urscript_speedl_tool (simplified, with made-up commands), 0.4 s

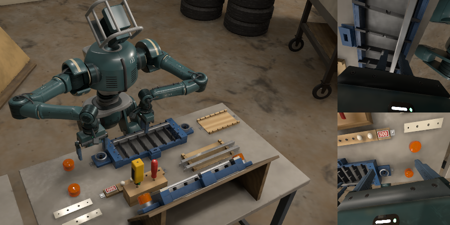R -255 1093 1100, 1 100 0, -80 1 -60, 110. L -45 1211 1405, 0 100 0, -52 0 85, 30. Base. Camera 1296, 4 61 79, 100 -7 0

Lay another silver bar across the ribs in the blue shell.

right: speedl(in_tool([0.000, 0.000, 0.000, 0.00, 0.00, 0.00]), a=5)
right: rq_move(0)
left: speedl(in_tool([-0.156, -0.164, -0.028, 0.00, 0.00, 0.00]), a=5)
left: rq_move(184)
set_base([0.000, 0.000, 0.000])
